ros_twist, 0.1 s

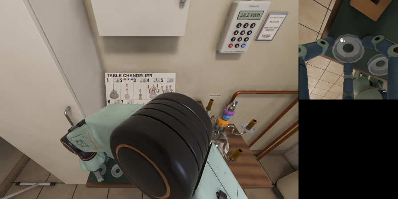R 281 434 28, 0 0 -100, 0 -100 0, 51, tips 0 -34 146, 29 17 146, -28 16 146. Base. Head 0 41. Camera 60 210 636, 75 0 -66, 0 -100 0

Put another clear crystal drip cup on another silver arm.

twist: {linear: {x: 0.067, y: -0.079, z: 0.127}, angular: {x: 0.00, y: 0.00, z: 0.00}}
gripper: {position: 0.036}
thumb: {thumb_x: 0.000, thumb_y: 0.000, thumb_z: 0.000}
index: {index_x: 0.000, index_y: 0.000, index_z: 0.000}
middle: {middle_x: 0.000, middle_y: 0.000, middle_z: 0.000}
cmd_vel: {linear: {x: 0.000, y: 0.000}, angular: {z: 0.00}}
head: {pan: 0.00, tilt: 0.00}
